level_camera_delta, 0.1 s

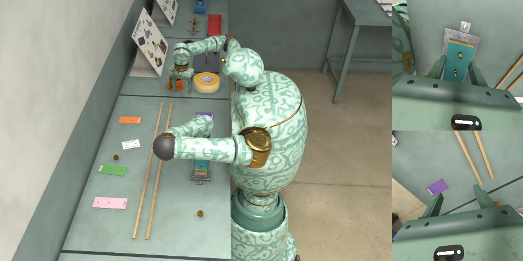R -60 1090 1650, 1 100 1, -92 0 39, 73. L 35 1192 1234, 0 100 -1, -100 1 5, 54. Base. Camera 1251, 1 64 77, 100 -1 0

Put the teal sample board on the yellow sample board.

R500500500 L500512500500500500490 B500500500
